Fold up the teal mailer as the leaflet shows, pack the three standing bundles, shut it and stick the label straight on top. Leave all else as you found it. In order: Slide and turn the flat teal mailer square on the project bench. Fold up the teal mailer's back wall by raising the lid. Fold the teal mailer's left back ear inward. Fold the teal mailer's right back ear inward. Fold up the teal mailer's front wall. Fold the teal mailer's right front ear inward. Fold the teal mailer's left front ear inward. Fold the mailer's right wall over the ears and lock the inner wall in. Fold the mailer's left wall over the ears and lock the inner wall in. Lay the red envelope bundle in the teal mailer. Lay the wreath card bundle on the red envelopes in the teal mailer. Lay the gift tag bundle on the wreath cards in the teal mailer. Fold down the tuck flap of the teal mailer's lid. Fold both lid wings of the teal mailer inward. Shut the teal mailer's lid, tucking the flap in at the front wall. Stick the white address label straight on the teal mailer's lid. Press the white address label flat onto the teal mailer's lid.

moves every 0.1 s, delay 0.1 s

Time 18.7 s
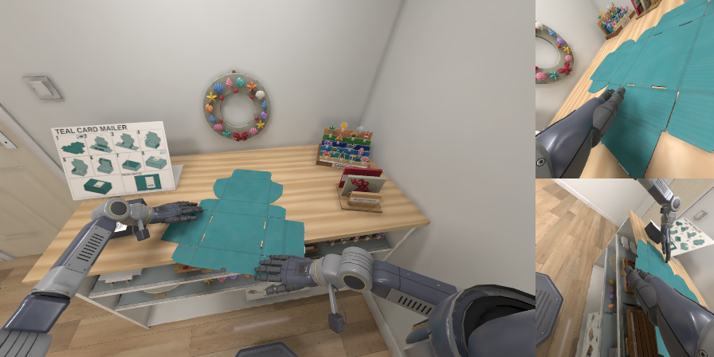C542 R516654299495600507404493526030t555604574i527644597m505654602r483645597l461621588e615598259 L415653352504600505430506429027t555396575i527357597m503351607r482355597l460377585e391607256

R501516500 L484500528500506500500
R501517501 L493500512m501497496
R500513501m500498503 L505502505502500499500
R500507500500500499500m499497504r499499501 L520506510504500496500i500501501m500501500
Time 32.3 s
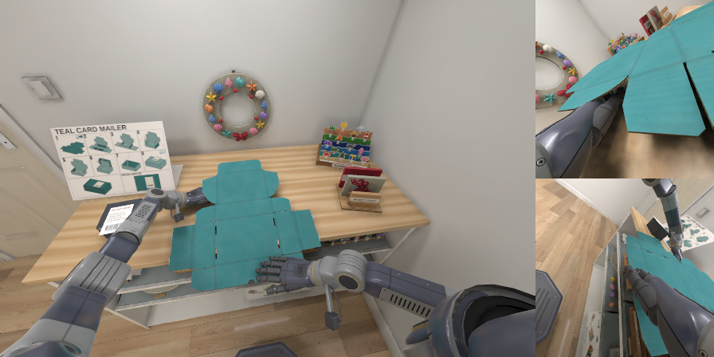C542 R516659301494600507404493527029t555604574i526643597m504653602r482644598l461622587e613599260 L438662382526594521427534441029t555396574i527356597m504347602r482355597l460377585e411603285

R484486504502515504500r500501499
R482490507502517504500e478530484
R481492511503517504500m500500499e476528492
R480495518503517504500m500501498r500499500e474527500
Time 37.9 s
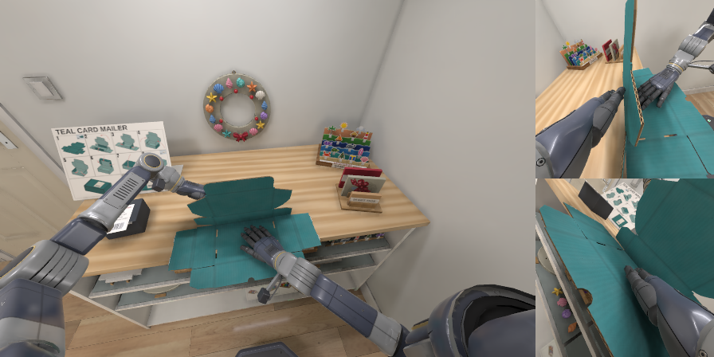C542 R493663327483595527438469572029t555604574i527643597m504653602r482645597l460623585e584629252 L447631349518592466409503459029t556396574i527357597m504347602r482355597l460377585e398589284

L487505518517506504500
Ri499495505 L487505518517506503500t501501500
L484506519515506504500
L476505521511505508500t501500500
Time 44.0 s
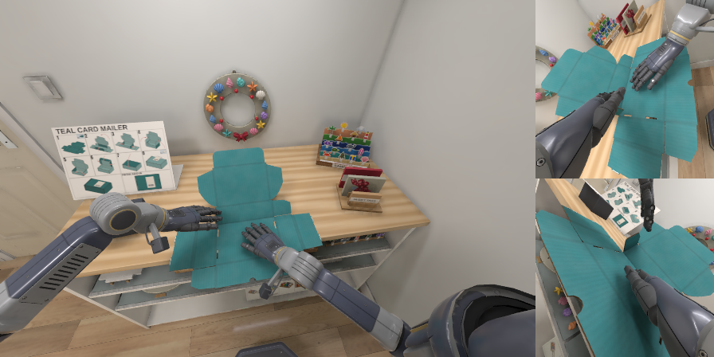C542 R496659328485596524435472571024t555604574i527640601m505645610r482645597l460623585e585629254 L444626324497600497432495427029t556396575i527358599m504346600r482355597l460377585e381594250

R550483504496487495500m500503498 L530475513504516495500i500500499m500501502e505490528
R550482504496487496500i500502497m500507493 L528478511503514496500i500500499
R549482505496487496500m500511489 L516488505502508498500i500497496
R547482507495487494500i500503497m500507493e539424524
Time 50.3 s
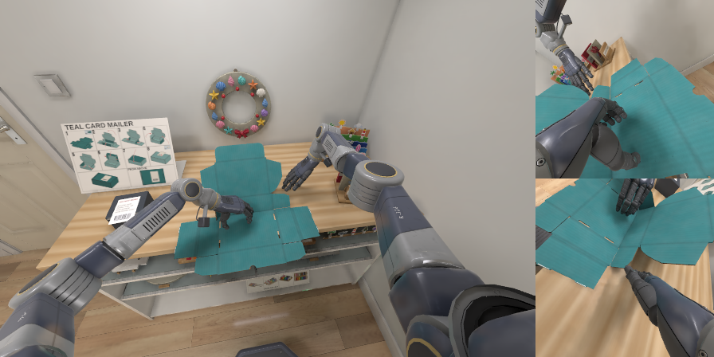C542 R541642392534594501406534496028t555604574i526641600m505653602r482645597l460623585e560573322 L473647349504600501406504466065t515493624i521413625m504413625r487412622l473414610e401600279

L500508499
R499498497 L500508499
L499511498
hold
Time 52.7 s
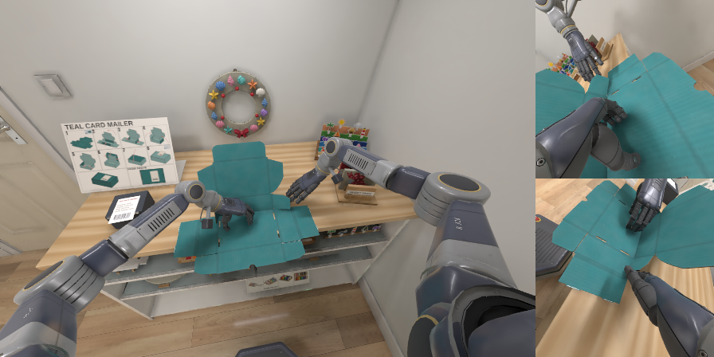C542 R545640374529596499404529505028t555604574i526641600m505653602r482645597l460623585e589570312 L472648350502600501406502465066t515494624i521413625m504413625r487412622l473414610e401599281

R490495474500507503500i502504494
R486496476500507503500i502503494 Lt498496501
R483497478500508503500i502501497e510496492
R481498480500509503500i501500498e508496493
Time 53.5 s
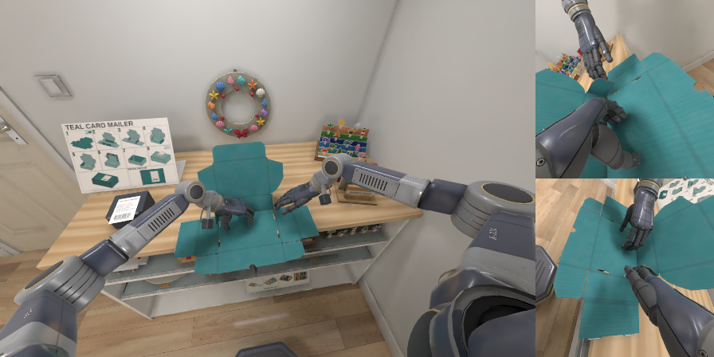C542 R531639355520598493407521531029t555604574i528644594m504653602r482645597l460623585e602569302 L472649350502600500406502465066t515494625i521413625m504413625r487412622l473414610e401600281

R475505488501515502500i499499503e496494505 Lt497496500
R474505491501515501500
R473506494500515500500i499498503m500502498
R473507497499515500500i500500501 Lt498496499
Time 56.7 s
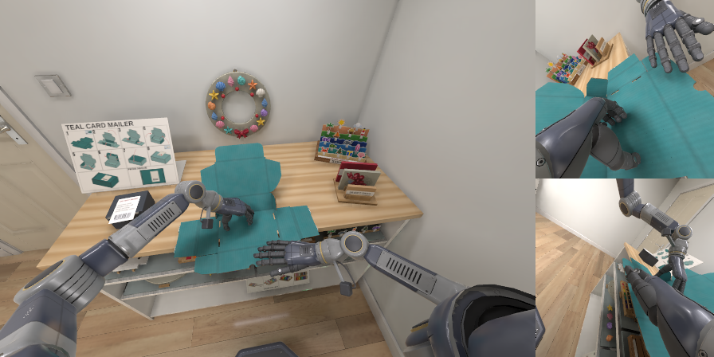C542 R512656309462593499408462509030t555604574i527644597m505654602r482645597l460623585e612602262 L472648350502600501406502465066t515494625i521413625m504413625r487412622l473414610e401599281

R487530468503489511500m500500499
R487533474502490509500m500500499 Lt499496500
R486535486501494506500
R486535499500497503500
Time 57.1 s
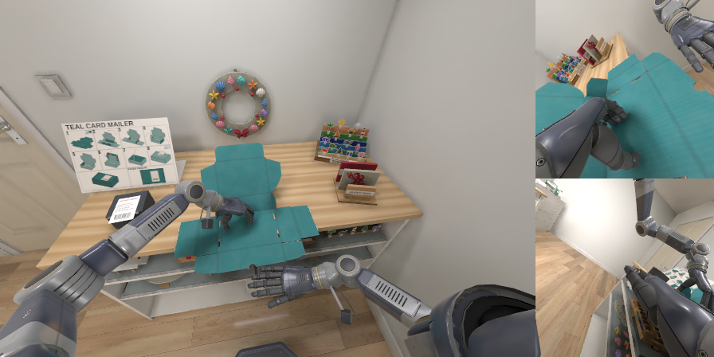C542 R506669297447585496415447494030t555604574i527644597m505653602r482645597l460623585e604614250 L472648351502600501406502465066t515494624i521413625m504413625r487412622l473414610e401599282

R488529509500499501500
R490521516m500500501
R492507520
R495493519e497500517
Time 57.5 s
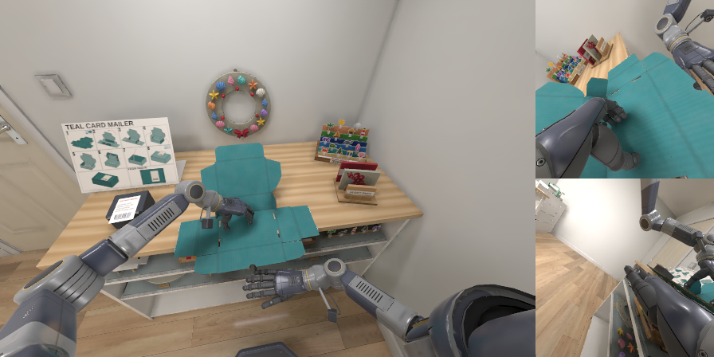C542 R501680301446584495416445493030t555604574i527644597m505654601r482645597l460623585e594622253 L472648350502600501406502465066t515494624i521413625m504413625r487412622l473414610e401599281

R499481511500500499500m500499500
R501472503501500498500 Lt498496500
R501468501501500497500
R501467503500500496500
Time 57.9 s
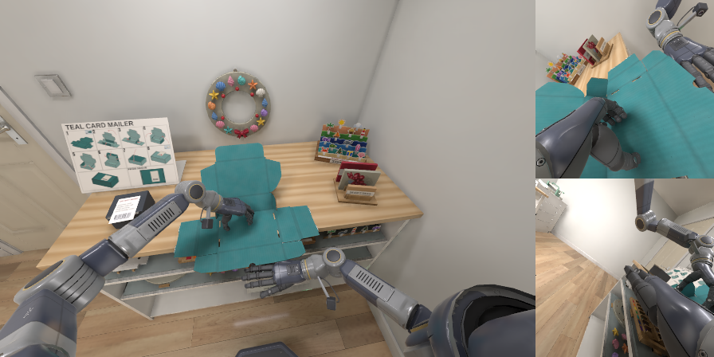C542 R501671305448585495415448492029t555604574i527644597m505653602r482645597l460623585e596620257 L472648350502600501406502465066t515494624i521413625m504413625r487412622l473414610e401599281

R501468509501500494500e516481519
R500469514502500492500e515478526
R499472519502500492500e510479531
R499477523501501492500
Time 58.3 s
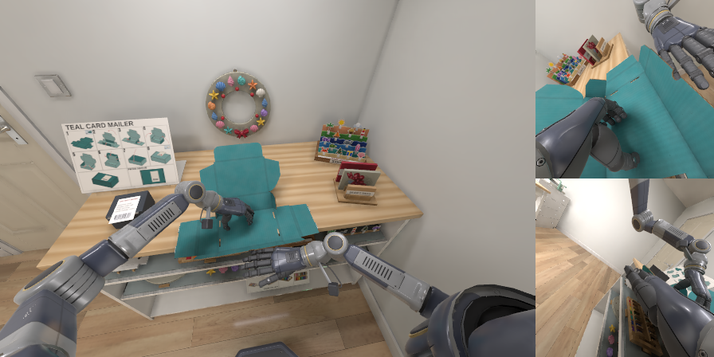C542 R501657311458591496410458492029t555604574i527644597m505653602r482645597l461622586e603610269 L472648351502600501406502465065t514493624i521413625m504413625r487412622l473414610e401599281

R500484527501501492500 Lt499497501
R500491530501500492500
R501498530501500493500l496501498 Lt500498501
R502504528501501494500l495502497e493490523
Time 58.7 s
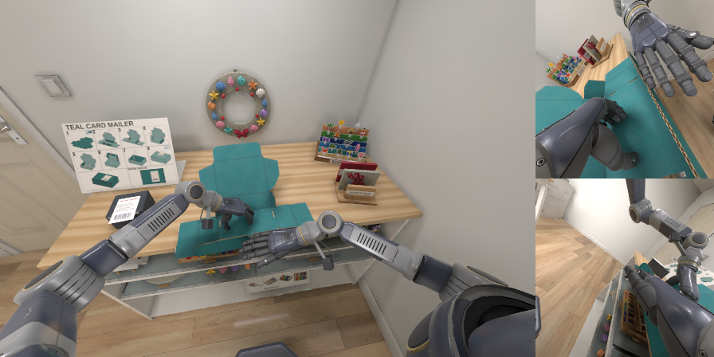C542 R502652321468595497406468491029t555604574i527644597m505653602r482645597l464622587e603605280 L472648351502600501406502465064t513492624i521413625m504413625r487412622l473414610e401599281

R503508523500502496500e494493517 Lt501499501
R503510518500502497500l495501498
R502508510l494499500
Lt501500501
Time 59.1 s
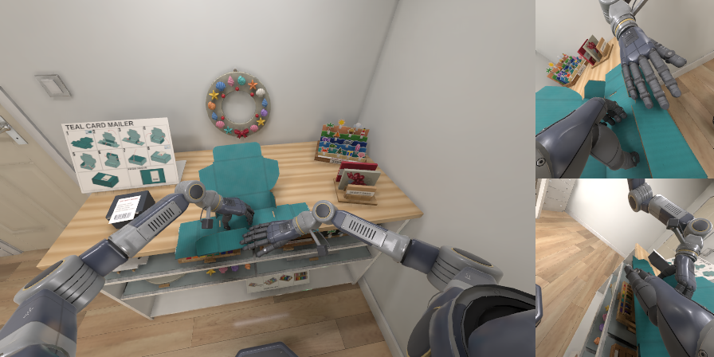C542 R502654329473596498404473491029t555604574i527644597m505653602r482645597l462625582e600602288 L472648351502600501406502465064t514492625i521413625m504413625r487412622l473413610e401599281

R502503502l494498501
Lt502500500
R502503502499501499500l495499501
R504504506499499499500l496498502 Lt502501500
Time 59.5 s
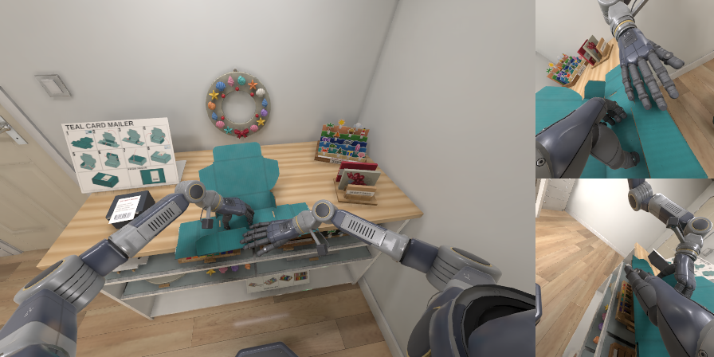C542 R502654330473596498404473490029t555604574i527644597m505653602r482645597l459625582e599602289 L472648351502600501406502465064t514492625i521413625m504413625r487412622l473413610e401599281

R506504510499497499500 Lt502501500
R504503508499498499500l497496504 Lt503501500
hold
Rl496495506 Lt503502501
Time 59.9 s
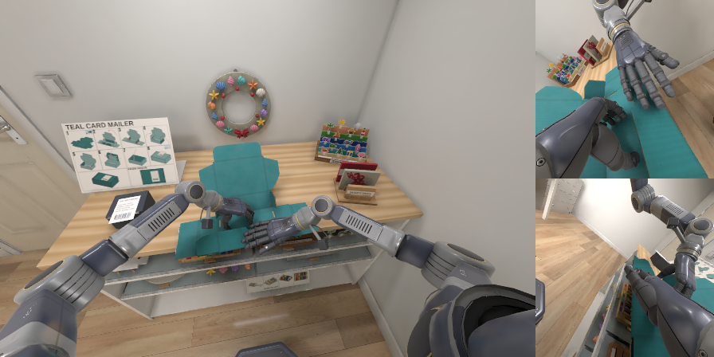C542 R503654332474597497405474485029t555604574i527644597m505653602r482645597l460625582e598601291 L472648351502600501406502466064t514492624i521413625m504413625r487412622l473413610e401599281

Rl496495506
R503502500498502500500
R503497484498502504500l495496504 Lt503503501
R504494467497502507500e515510469
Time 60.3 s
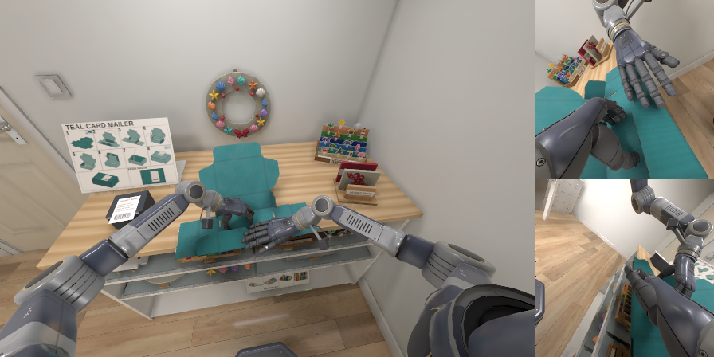C542 R503654331473596497405473485029t555604574i527644597m504653602r482645597l459624584e598601290 L472648351502600501406503466065t515493625i521413625m504413625r487412622l473413610e401599281

R504502457497501509500l498497503e514516459
R506511459497501509500l499497502e509518455
R521509475498504501500l499497502 Lt503502500
R538502491499507491500l504502498
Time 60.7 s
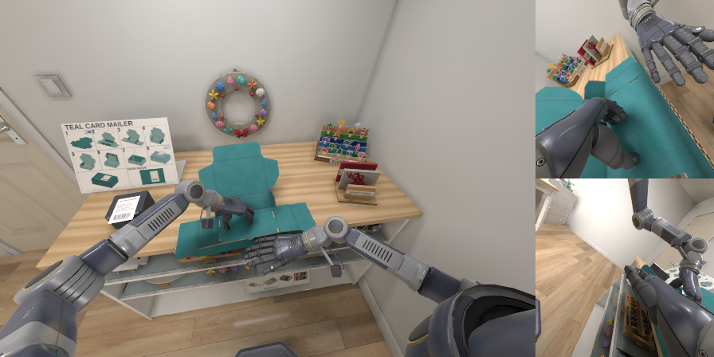C542 R506655314461592495409461489029t555604574i527644597m505653602r482645597l456619588e604608273 L472648351502600501406502466066t515493625i521413625m504413625r487412622l473413610e401599281

R547499499499509487500e526472481
R549497501499509486500l504503497
R548497501500508486500
R547497502500508486500
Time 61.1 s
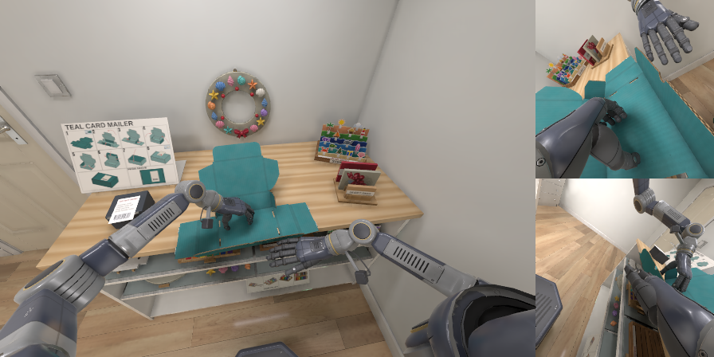C542 R527654314479598499402479501029t555604574i527644597m505653602r482645597l460622586e614598263 L472648351502600501406502466066t515494625i521413625m504413625r487412622l473413610e401599281

R543497506500508487500l500501500e513473490 Lt504503500
R536496511500507489500e510476497
R524495517e504486507
R511494523499501497500e499494518
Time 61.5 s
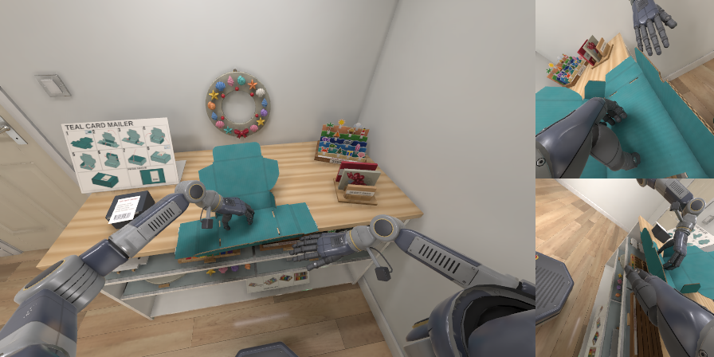C542 R546653318496600501401496512029t555604574i527644597m505653602r482645597l460623585e619587258 L472648351502600501406502466066t515494624i521413625m504413625r487412622l473413610e401599281

R501491525499499497500e497495526
R496488525500498496500l500498502e496492529
R496487524500498496500l500498502e495490529
R497488524500499497500e495489526
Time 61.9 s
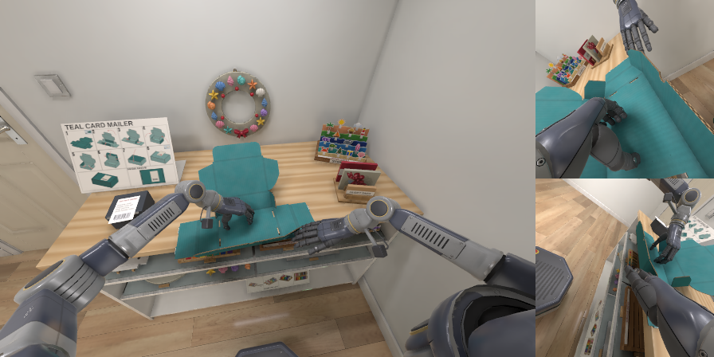C542 R547649328500600500401500510029t555604574i527644597m505653602r483645598l460622587e619584267 L472648351502600501406502466066t515494624i521413625m504413625r487412622l473413610e401599281

R498488524500498497500l500502498e493491526
R495488524500497496500e492491526
R488488521500494495500r498501499e488490531
R481489517500492495500e485489533
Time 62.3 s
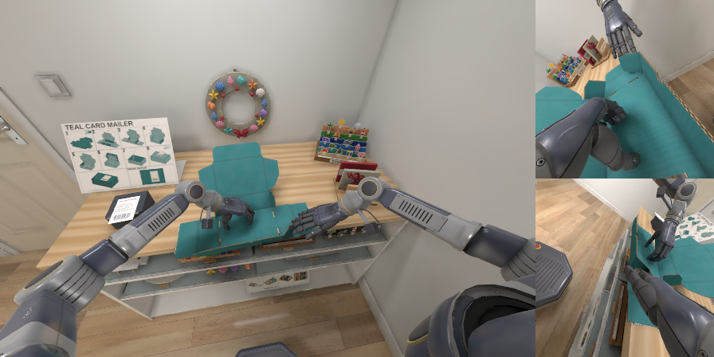C542 R546644339506600499400506506029t555604574i527644597m505653602r483644598l460623585e615579279 L472648351502600501406502466066t515494624i521413625m504413625r487412622l473413610e401599281

R476490512501491495500m499499501e484489531
R474490507501491495500e482489530
R473492506500492495500r501500500
R473495506500493495500
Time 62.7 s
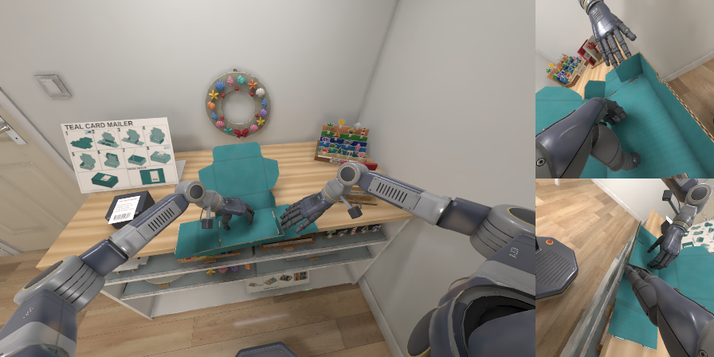C542 R536639344513599501401514492028t555604574i527642598m504651604r482645597l460623585e609574293 L472648350502600501406502466066t515494624i521413625m504413625r487412622l473413610e401599281

R473498502501493495500m500502498
R475499496501493495500i500501498
R482501489501494495500i500501498e489492512
R490503486501495496500
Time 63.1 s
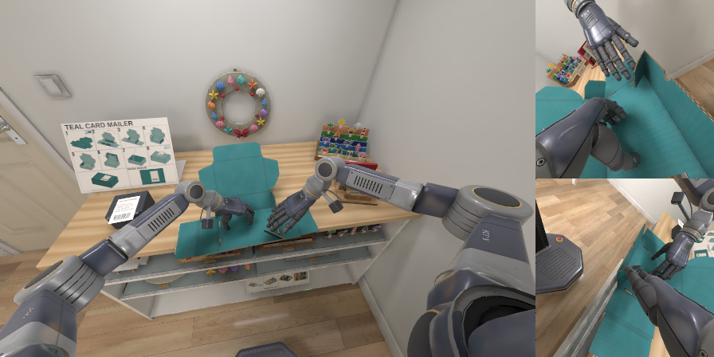C542 R526638344521598504404521482029t555604574i526643598m504653602r483645597l460623585e600572303 L472648350502600501406502466066t515494624i521413625m504413625r487412622l473413610e401599281

R495502490501496498500
hold
Lt504503501
Ri501500500
R501499500500501501500
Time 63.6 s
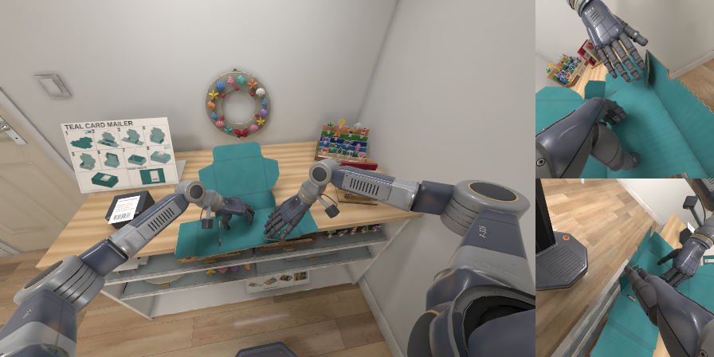C542 R524639341523597506405524478029t555604574i526643596m504653602r483645597l460623585e599570305 L472648350502600501406502466066t515494624i521413625m504413625r487412622l473413610e401599281

R508493505499504505500
R516487509498506511500i501500501
R518486505497507514500
R513488498497507515500i501500500e519515474
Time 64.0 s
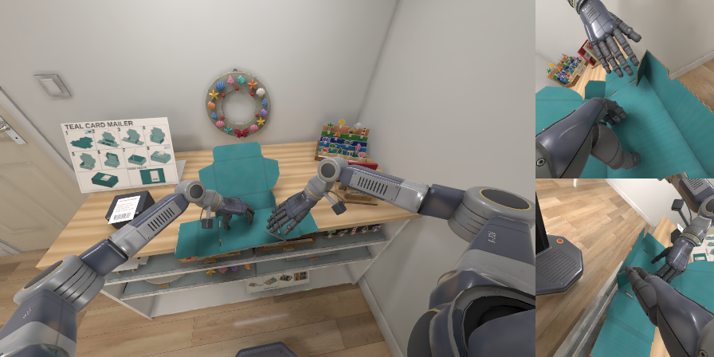C542 R528636343515599503403515483029t555604574i527643597m504653602r483645597l460623585e603572300 L472648350502600501406503466065t515493625i521413625m504413625r487412622l473413610e401599281

R501495494498505515500i499500500e511519480
R488502493498501515500e504524486 Lt504503500
R478507492498498516500e496529492
R472510492498497516500e492532494
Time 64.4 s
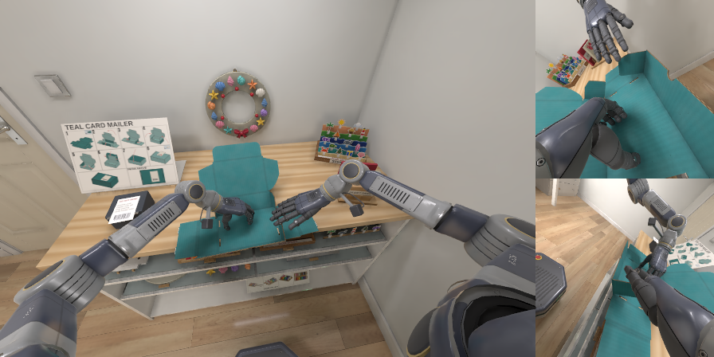C542 R528634341492600499401491490029t555604574i526644597m504653602r483645597l460623585e608581291 L472648351502600501406502466066t515494625i521413625m504413625r487412622l473412610e401599281

R470512491497497516500i501500500e488533496
R470513490497497516500e486533496 Lt504503500
R470513490498497516500e484532495
R472511491498497515500e483530495
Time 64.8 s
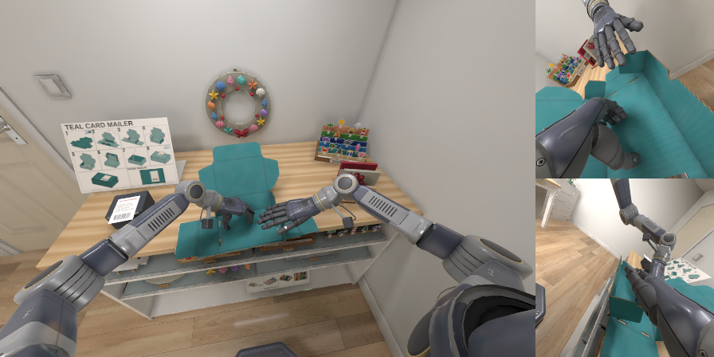C542 R515638337467594494407467486029t555604574i527644597m504653602r483645597l460623585e604595288 L472648351502600501406502466066t515494625i521413625m504413625r487412622l473412610e401599281

R483507495499498509500e488518497
R494502498500499503500e495506500
Re499500501
R499500500
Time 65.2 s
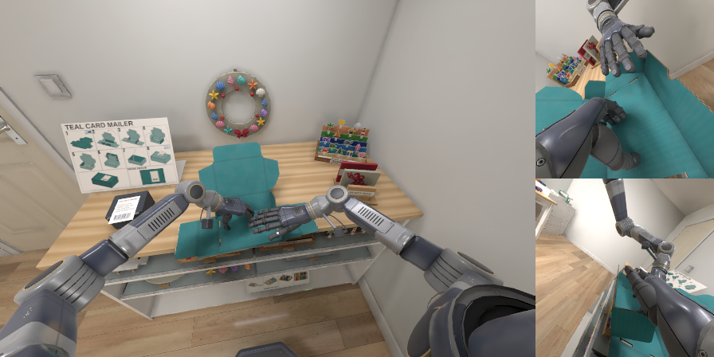C542 R507642335454588491413453484029t555604574i527644597m504653602r483645597l460623585e599603287 L472648351502600501406503466066t515494624i521413625m504413625r487412622l473412610e401599281

Rt505497499i499496505m500492508r501493507l501497504
Rt504496498m500484514r502485514l504491510
Rt515492497m500484513r503485513l506493508
Rt536478494m499483512r502484512l502492508
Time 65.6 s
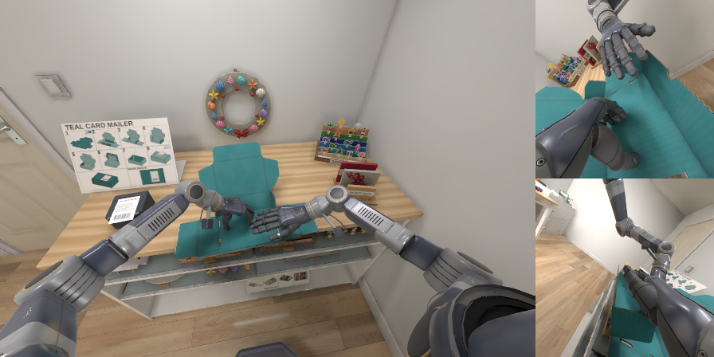C542 R507642335454588491413453484024t561600573i526640601m504639614r485632609l464616593e599603287 L472648351502600501406502466066t515494624i521413625m504413625r487412622l473412610e401599281

Rt538475494m499482510r502483510l501491507
Rt533472492i500500499m500482509r501482509l500491507
Rt521477492m500481507r501482507l501492505
Rt515479492i500501498m500485504r501486504l501493505
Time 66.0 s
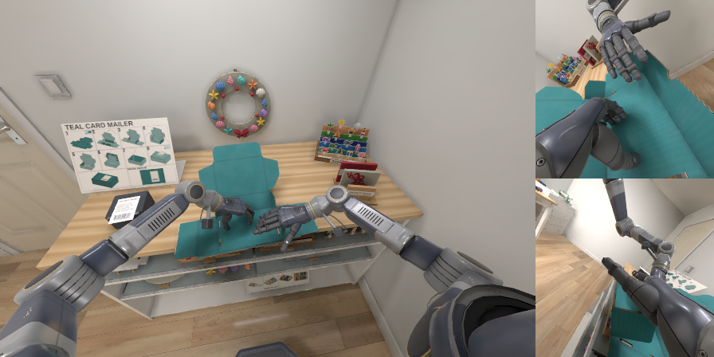C542 R507642335454588491413453484041t600574566i526639603m504620625r486614620l465607600e599603287 L472648351502600501406502466066t515494624i521413625m504413625r487412622l473412610e401599281

Rt513478491i500504496m500489502r501489502l501492504
Rt511480491m500492500r500492501l501494503
Rt508482492i500503497m500493500r500493500l501494503
Rt507480490i500499500m500493499r500494499l501494503
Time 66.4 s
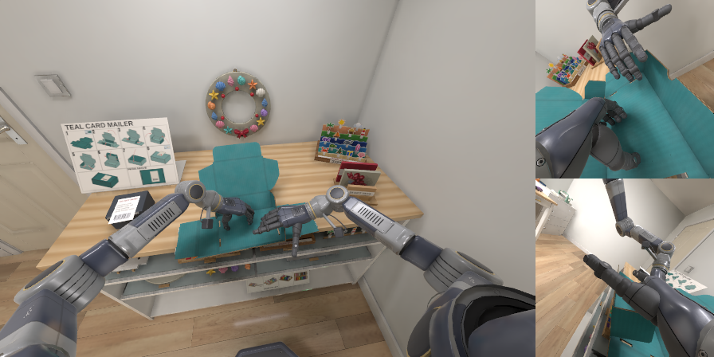C542 R507642335454588491413453484060t616548555i526641600m504605627r487599623l466598605e599603287 L472648351502600501406502466066t515494624i521413625m504413625r487412622l473412610e401599281

Rt506475488i500499501m500494499r500495499l501494503 Lt503503500
Rt504478490i500499501m500494498r500495499
Rm500495499
Rt501494497
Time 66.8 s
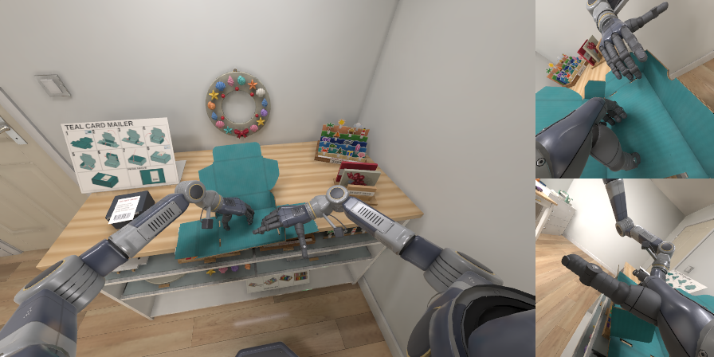C542 R507642335454588491413453484082t623521542i526640601m504596626r487592622l468592608e599603287 L472648351502600501406502466066t515494624i521413625m504413625r487412622l473412610e401599281

R498499499
hold
hold
hold
R501509496
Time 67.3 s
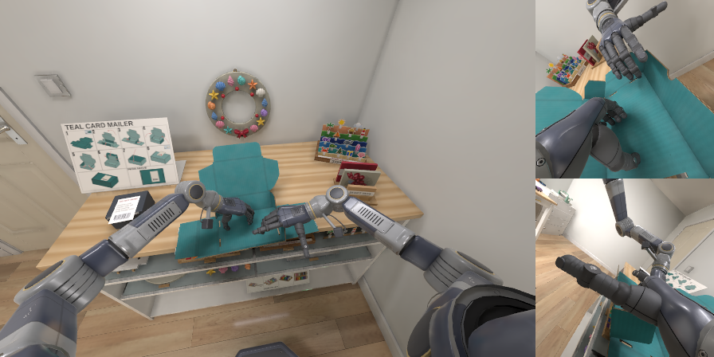C542 R507642335454588491413453484083t623519541i526640602m504594626r487591622l468592608e599603287 L472648351502600501406503466066t515494624i521413625m504413625r487412622l473412610e401599281

R503518494 Lt504503501
R502518497
R499514502
R497510506
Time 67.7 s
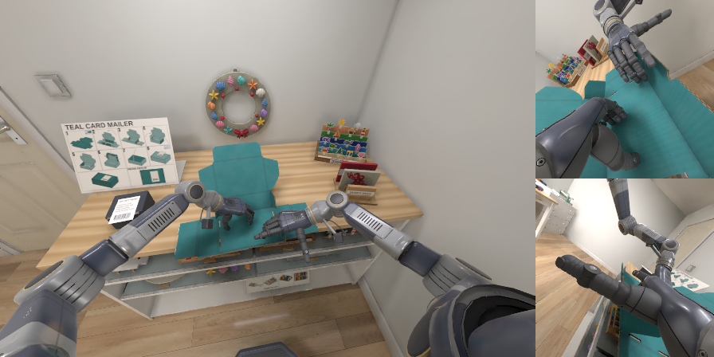C542 R508647333454588491413453484083t623519541i526640602m504594626r487591622l468592608e598606285 L472648351502600501406503466066t515494624i521413625m504413625r487412622l473412610e401599281

R497507508e495499509
R497504509e495497510
R496503510
R496504510
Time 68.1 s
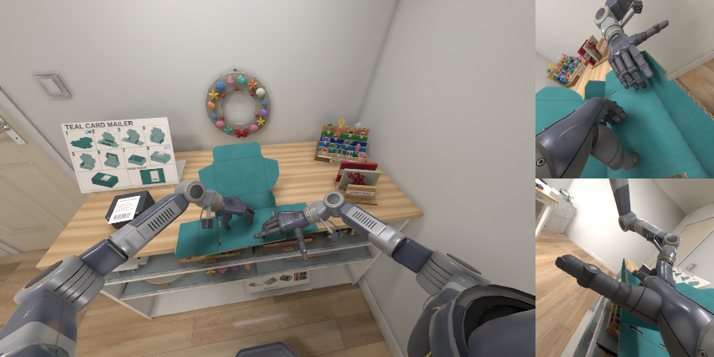C542 R507650337454588491413453484083t623519541i526640602m504594626r487591622l468592608e596606288 L472648351502600501406502466066t515493625i521413625m504413625r487412622l473412610e401599281

R496505510
R496505510 Lt504504500
R496506509499500500500
R497507505498500500500
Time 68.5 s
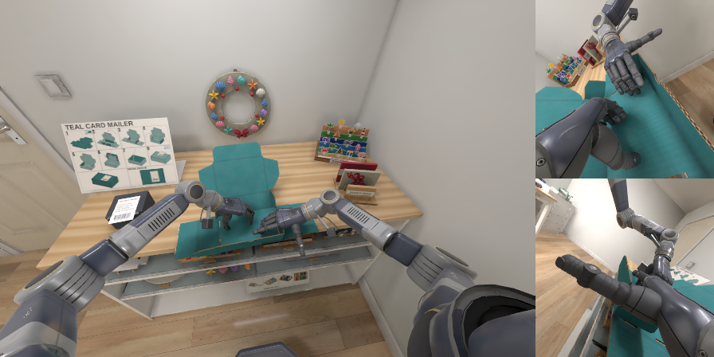C542 R505653342454588491413453484083t623519541i526640602m504594626r487591622l468592608e591606292 L472648351502600501406502466066t515494625i521413625m504413625r487412622l473412610e401599281

R498507502497500499500 L497509496
L496498497500498498500
L495485498500496498500
R499502498 L496465499t500501500
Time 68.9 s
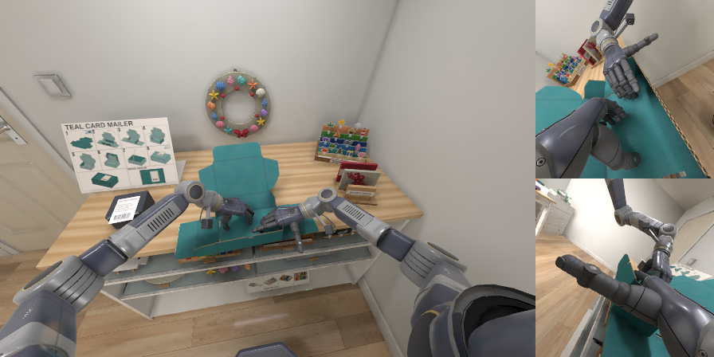C542 R505654343455588488413453485084t623519541i526640602m504595626r487591622l468592608e590606294 L472648350502600500406502465067t517495625i521413625m504413625r487412622l473412610e401599280

Rm500499499 L495453497501498498500t497498500e489481503
L491454489501498499500t497497500
Rm501499499 L485462479500497500500
L478477468500495500500t499498500
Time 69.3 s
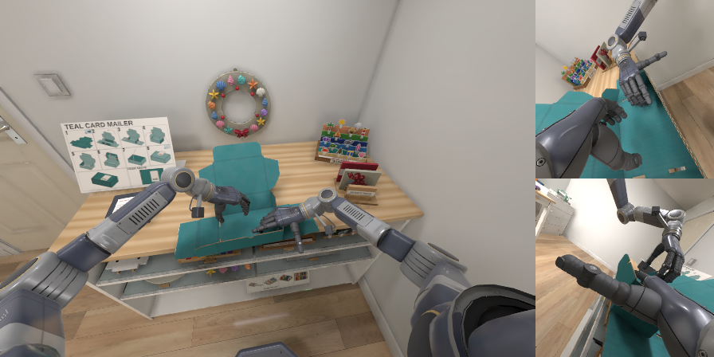C542 R505654343455588488413453485083t623519541i526640602m504595625r487591622l468592608e591606293 L469631348504600502408504461067t516495625i521413625m504413625r487412622l473412610e396593279

Rm501500501 L473492459499494500500e475504462
Rm500500502 L472499455499494500500e477507455
Rm500501502 L472500456499494500500e481509452
Rm499500502 L473502456499494500500e485510449
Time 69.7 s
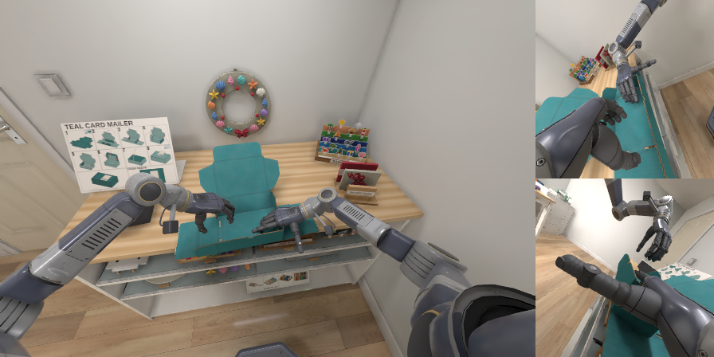C542 R505654343455588488413453485084t623519541i526640602m505595625r487591622l468592608e591606293 L458625332504600502412504453066t515494625i521413625m504413625r487412622l473412610e385594263

Rm498500501 L474505455499495501500
Rm498498500 L474511456499497501500
Rm498497498 L475516456499498500500
Rm499498497 L477519457e508511439
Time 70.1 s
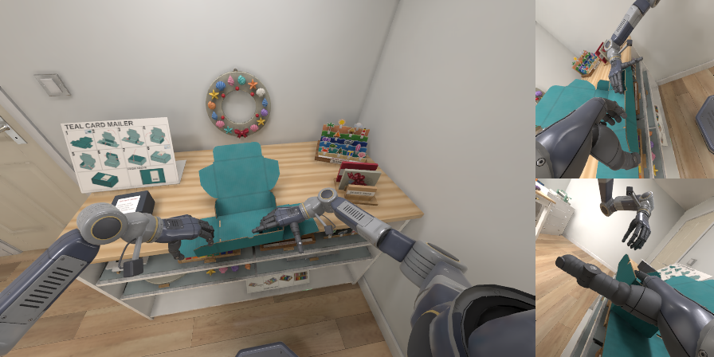C542 R505654343455588488413453485084t623519541i526640602m503596627r487591622l468592608e591606293 L446627313503600502415504447066t515494625i521413625m504413625r487412622l473412610e381599239

Rm501498497 L478520457e513507440
Rm503499498 L478521457e518504440
Rm502500501 L480520460
Rm500501502 L488512476
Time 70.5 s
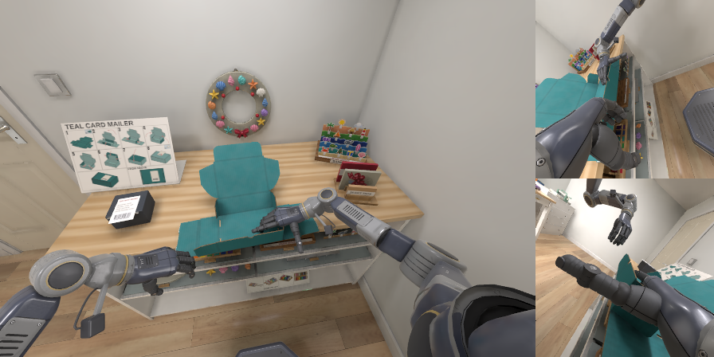C542 R505654343455588488413453485083t623519541i526640602m504593623r487591622l468592608e591606294 L436636294503600502416504446066t515494625i521413625m504413625r487412622l473412610e387603210

L496504492
hold
Rm500500501
Rm500500501
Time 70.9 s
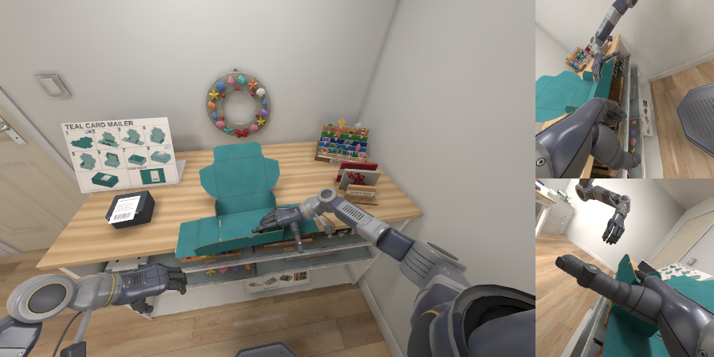C542 R505654343455588488413453485084t623519541i526640602m504595625r487591622l468592608e591606294 L433639288503600502416504446066t515494625i521413625m504413625r487412622l473412610e391603202

Lt513493501i501492499m500497501
Lt541471495i502477495m500486501r499491500l499496499
Rm500499500 Lt555446479i504460485m500463496r498477498l495486494
Rm500498499 Lt540429461i504456476m500445482r497458487l490474485
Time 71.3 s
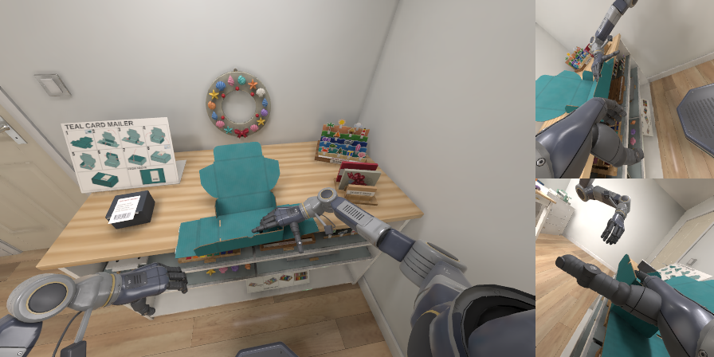C542 R505654343455588488413453485084t623519541i526640602m504595626r487591622l468592608e591606294 L433639288503600501416504446065t531486626i522403624m504408626r487410622l473411609e391603202

Lt500427453i503472482m500455480r496456478l489471479
Rm500497499 Lt484451466i502488490m500472481r497474484l493482485
Lt483476484i501494493r499490492
Lt493494496i501495494m500495495r499493493l499498497
